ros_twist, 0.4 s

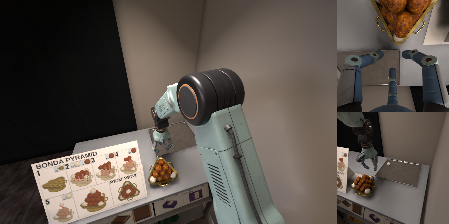R 491 -16 136, 3 0 -100, 66 75 1, 46, tips 0 -31 146, 27 16 146, -27 15 146. Base. Camera 50 170 739, 72 -37 -59, -46 -89 0

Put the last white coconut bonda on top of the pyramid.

twist: {linear: {x: 0.231, y: -0.056, z: -0.060}, angular: {x: -0.02, y: -0.09, z: 0.15}}
gripper: {position: 0.046}
thumb: {thumb_x: 0.000, thumb_y: 0.000, thumb_z: 0.000}
index: {index_x: 0.000, index_y: 0.000, index_z: 0.000}
middle: {middle_x: 0.000, middle_y: 0.000, middle_z: 0.000}
cmd_vel: {linear: {x: 0.000, y: 0.000}, angular: {z: 0.000}}
